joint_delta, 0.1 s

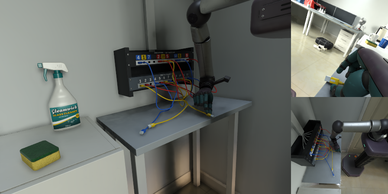R joints 1 96 -30 72 -113 -97 15, 363 -7 806, -40 35 -85, -21 87 45, 14, tips 15 26 124, 15 67 125, 6 43 74, -10 40 66, -21 39 59. Torso joints 850. Base. Camera -40 586 1031, 82 -53 -20, -56 -83 -8

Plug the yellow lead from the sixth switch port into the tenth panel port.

R502507502493502502500500t500500500i500500500m500500499r500500500l500500500 B500500500
